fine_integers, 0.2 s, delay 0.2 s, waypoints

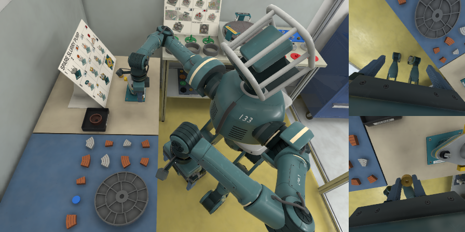R 294 -374 142, 0 0 -100, -55 -83 -1, 29. L 413 56 247, 0 0 -100, 0 -100 0, 110. Base. Camera 627 235 889, -42 -45 -79, -79 61 8
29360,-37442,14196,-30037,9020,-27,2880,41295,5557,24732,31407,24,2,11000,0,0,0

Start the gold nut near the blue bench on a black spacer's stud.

27504,-46402,16305,-30969,5340,102,0,41306,5559,24727,31408,22,7,11000,0,5,-3
